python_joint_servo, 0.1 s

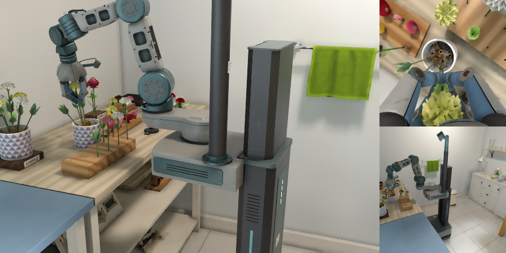R joints -5 -14 8 109 33 60 -91, 573 21 1008, 8 -26 -96, 17 95 -25, 0, tips 0 -9 155, 9 0 155, 0 7 155, -7 0 154. Torso joints 584. Base. Camera -454 1178 1385, 41 -86 -31, -90 -43 1
arm.servo_j([-0.091, -0.251, 0.138, 1.897, 0.577, 1.049, -1.580])
arm.gripper.move(0.000)
arm.move_thumb(0.000, -0.009, 0.155)
arm.move_index(0.009, 0.000, 0.155)
arm.move_middle(0.000, 0.007, 0.155)
arm.move_ring(-0.007, 0.000, 0.154)
torso.move(0.584)
base.move(0.000, 0.000, 0.000)

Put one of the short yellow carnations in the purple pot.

arm.servo_j([-0.083, -0.247, 0.147, 1.923, 0.540, 1.015, -1.551])
arm.move_thumb(0.000, 0.010, 0.143)
arm.move_index(-0.020, -0.001, 0.133)
arm.move_middle(0.001, -0.021, 0.134)
arm.move_ring(0.019, -0.001, 0.135)
